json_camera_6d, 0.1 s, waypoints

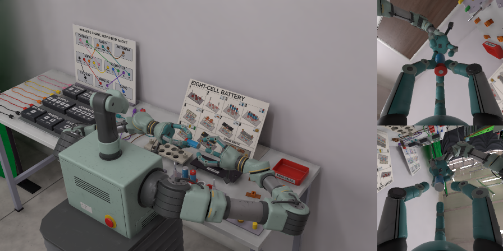R 62 89 1751, -81 -31 50, -43 -27 -86, 51, tips 0 -34 146, 29 16 147, -29 17 147. L -6 63 1795, 81 31 -50, 17 69 70, 20, tips 0 19 146, 14 -8 146, -16 -9 146. Base. Camera 1263, -3 -84 -55
{"right": {"position": [0.062, 0.089, 1.751], "rotation": [-0.402, 0.912, -0.083, -0.428, -0.267, -0.863], "gripper": 0.051, "thumb": [0.000, -0.034, 0.146], "index": [0.029, 0.016, 0.147], "middle": [-0.029, 0.017, 0.147]}, "left": {"position": [-0.006, 0.063, 1.795], "rotation": [-0.567, 0.654, -0.501, 0.174, 0.690, 0.703], "gripper": 0.020, "thumb": [0.000, 0.019, 0.146], "index": [0.014, -0.008, 0.146], "middle": [-0.016, -0.009, 0.146]}, "base": [0.000, 0.000, 0.000]}

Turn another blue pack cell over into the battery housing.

{"right": {"position": [0.062, 0.089, 1.751], "rotation": [-0.402, 0.912, -0.083, -0.428, -0.267, -0.864], "gripper": 0.050, "thumb": [0.000, -0.034, 0.146], "index": [0.029, 0.016, 0.147], "middle": [-0.029, 0.017, 0.146]}, "left": {"position": [-0.002, 0.065, 1.792], "rotation": [-0.566, 0.654, -0.502, 0.177, 0.691, 0.701], "gripper": 0.005, "thumb": [0.000, 0.004, 0.139], "index": [-0.004, 0.003, 0.134], "middle": [0.003, 0.002, 0.135]}, "base": [0.000, 0.000, 0.000]}
